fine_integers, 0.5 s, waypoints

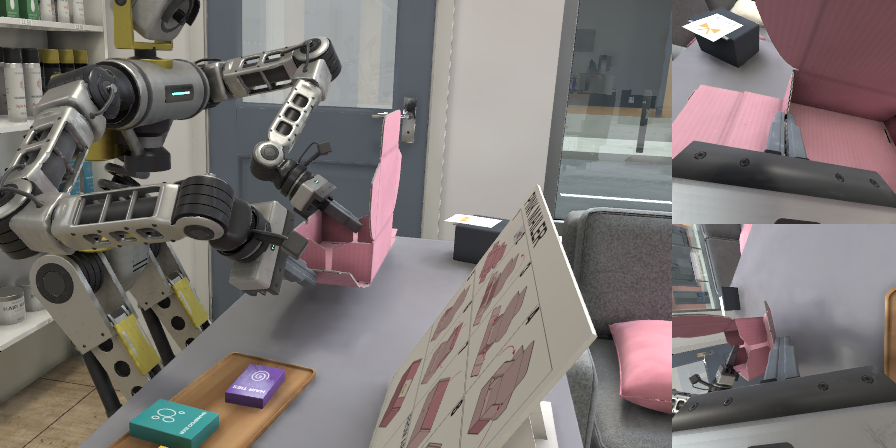R 479 -371 100, 39 70 -59, 0 -65 -76, 0. L 477 -25 91, 85 0 -53, 0 -100 0, 2. Base. Camera 705 -1183 392, -22 94 -25, 97 23 3
47908,-37091,9978,-22350,2125,-4587,0,47719,-2531,9088,27432,5,15214,221,0,0,0

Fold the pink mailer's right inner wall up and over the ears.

47772,-32198,14962,-23614,1901,-4875,5979,47712,-2521,9043,27404,58,15136,0,-15,-10,-5
